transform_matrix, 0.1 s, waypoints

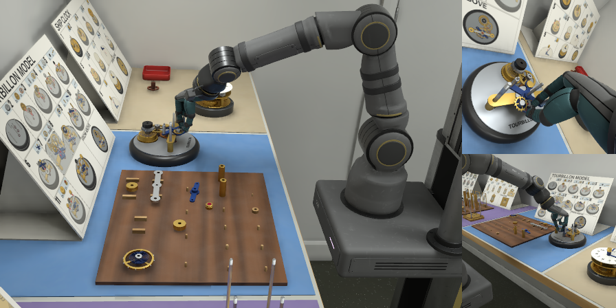R 514 -127 923, 8 3 -100, 56 -82 2, 1, tips 14 28 104, 14 47 106, 5 37 57. Base. Camera 509 1034 1477, -9 -88 -47, -100 6 6
matrix: 0.821 0.565 0.079 0.514 0.565 -0.825 0.026 -0.127 0.080 0.023 -0.997 0.923; gripper: 0.001; thumb: 0.014 0.028 0.104; index: 0.014 0.047 0.106; middle: 0.005 0.037 0.057
base: 0.000 0.000 0.000

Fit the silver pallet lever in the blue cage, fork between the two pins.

matrix: 0.821 0.565 0.079 0.514 0.565 -0.825 0.026 -0.128 0.080 0.023 -0.997 0.927; gripper: 0.003; thumb: 0.014 0.027 0.104; index: 0.014 0.048 0.106
base: -0.001 -0.001 0.000
